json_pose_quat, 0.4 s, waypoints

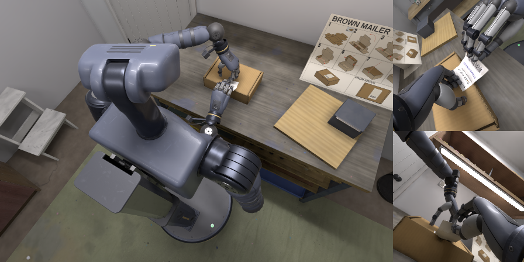R 442 2 936, 92 13 -37, 37 5 93, 13, tips 16 30 124, 21 58 126, 4 58 125, -12 58 122, -27 60 109. L 532 31 891, -6 19 -98, 5 98 19, 31, tips 15 -23 125, 21 -69 125, 4 -69 125, -13 -71 122, -27 -73 109. Base. Camera -80 -258 1722, 32 29 -90, 49 -86 -11
{"right": {"position": [0.442, 0.002, 0.936], "rotation": [0.369, 0.542, 0.626, 0.424], "gripper": 0.013, "thumb": [0.016, 0.030, 0.124], "index": [0.021, 0.058, 0.126], "middle": [0.004, 0.058, 0.125], "ring": [-0.012, 0.058, 0.122], "little": [-0.027, 0.060, 0.109]}, "left": {"position": [0.532, 0.031, 0.891], "rotation": [0.033, -0.020, -0.995, -0.097], "gripper": 0.031, "thumb": [0.015, -0.023, 0.125], "index": [0.021, -0.069, 0.125], "middle": [0.004, -0.069, 0.125], "ring": [-0.013, -0.071, 0.122], "little": [-0.027, -0.073, 0.109]}, "base": [0.000, 0.000, 0.000]}

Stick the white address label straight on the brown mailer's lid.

{"right": {"position": [0.441, 0.001, 0.929], "rotation": [0.368, 0.542, 0.626, 0.423], "gripper": 0.000, "thumb": [0.015, 0.037, 0.124], "index": [0.021, 0.051, 0.126], "middle": [0.004, 0.051, 0.125], "ring": [-0.012, 0.052, 0.122], "little": [-0.027, 0.054, 0.109]}, "left": {"position": [0.534, 0.034, 0.900], "rotation": [0.037, -0.021, -0.994, -0.105], "gripper": 0.040, "index": [0.021, -0.078, 0.127], "middle": [0.004, -0.078, 0.128]}}
